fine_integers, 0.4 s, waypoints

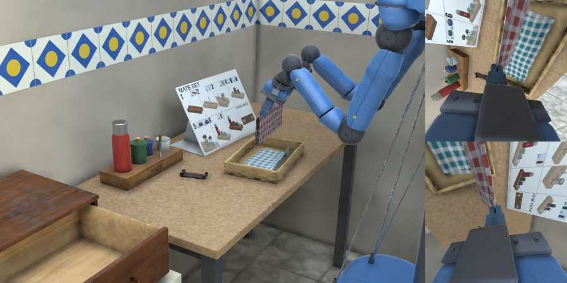R 557 -14 211, 46 4 -89, 88 8 46, 2. L 539 201 212, 46 4 -89, -88 -8 -46, 2. Base. Camera -364 2011 866, 49 -79 -36, -85 -53 0
55745,-1376,21139,18724,20463,5058,203,53875,20099,21164,-20267,18606,-4630,203,0,0,0

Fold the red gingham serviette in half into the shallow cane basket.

57313,7680,20365,18609,21031,4711,0,54839,29174,20393,-20793,18415,-4147,174,0,5,1
